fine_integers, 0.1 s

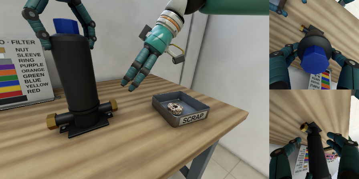R 471 -69 160, 7 57 -82, -96 26 10, 70, tips 0 -44 146, 12 43 147, -12 43 146. L 508 77 254, 0 0 -100, -67 74 0, 78, tips 0 50 145, 12 -46 147, -12 -45 146. Base. Head -12 24. Camera 199 -20 252, 89 -20 -41, -21 -98 0
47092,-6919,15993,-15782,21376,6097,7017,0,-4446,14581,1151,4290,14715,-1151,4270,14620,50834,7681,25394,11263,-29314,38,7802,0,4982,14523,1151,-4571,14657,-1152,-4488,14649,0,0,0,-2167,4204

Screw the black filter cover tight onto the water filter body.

47060,-6937,16005,-15782,21372,6099,7092,0,-4503,14577,1151,4320,14714,-1151,4304,14621,50660,7622,25394,11522,-29157,-93,7828,0,5140,14522,1152,-4726,14657,-1152,-4642,14649,-5,5,1,-2172,4200
